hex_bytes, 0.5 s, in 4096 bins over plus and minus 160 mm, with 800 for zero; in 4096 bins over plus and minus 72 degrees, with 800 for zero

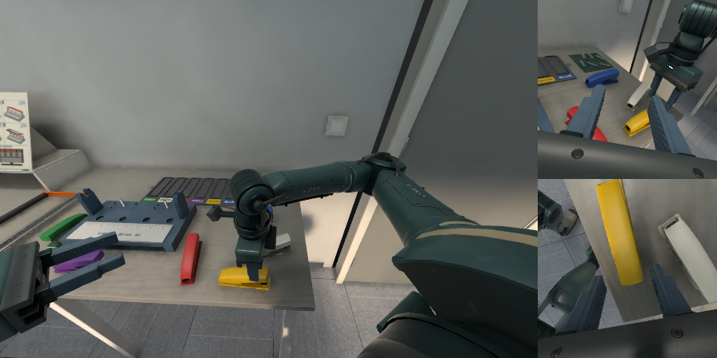R -30 392 237, 1 100 0, 10 0 99, 50. L -258 259 180, 71 17 69, 70 -1 -72, 48. Base. Camera 1341, 0 55 83, 100 0 0

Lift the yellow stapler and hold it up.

8518088D980180F7F28C5800800800800800800908800800800
